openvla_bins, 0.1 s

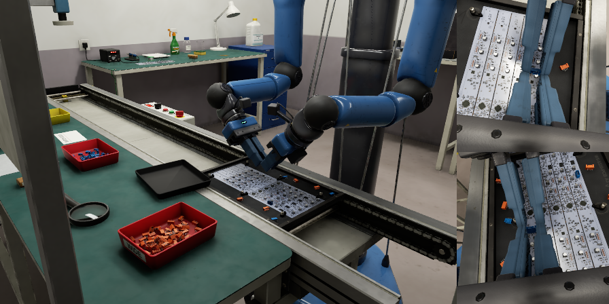R 86 20 1000, 50 81 -30, -76 24 -61, 11. L 108 31 977, -43 53 73, 76 -24 61, 12. Base. Camera 1215, 0 -93 -37

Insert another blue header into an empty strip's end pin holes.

128 128 128 128 128 128 57 128 128 128 128 128 128 1 128 128 128
